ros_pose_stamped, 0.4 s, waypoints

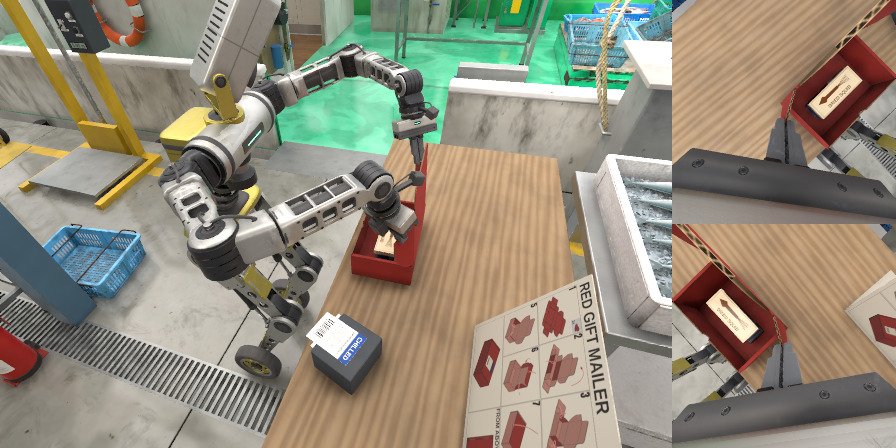R 531 -158 216, 26 29 -92, 84 -53 7, 2. L 532 154 215, 25 -29 -92, -84 -53 -7, 2. Base. Camera 590 -731 811, -25 67 -70, 96 29 -6
right_pose: {position: {x: 0.5311, y: -0.1582, z: 0.2156}, orientation: {x: -0.855, y: -0.480, z: -0.185, w: 0.063}}
right_gripper: {position: 0.0018}
left_pose: {position: {x: 0.5316, y: 0.1536, z: 0.2150}, orientation: {x: 0.855, y: -0.480, z: 0.185, w: 0.064}}
left_gripper: {position: 0.0018}
base: {forward: 0.0000, left: 0.0000, turn_left: 0.000}

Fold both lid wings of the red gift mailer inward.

right_pose: {position: {x: 0.5030, y: -0.1413, z: 0.2077}, orientation: {x: -0.934, y: -0.268, z: -0.234, w: 0.023}}
right_gripper: {position: 0.0003}
left_pose: {position: {x: 0.5043, y: 0.1367, z: 0.2075}, orientation: {x: 0.935, y: -0.267, z: 0.233, w: 0.023}}
left_gripper: {position: 0.0000}
base: {forward: 0.0002, left: 0.0000, turn_left: 0.000}
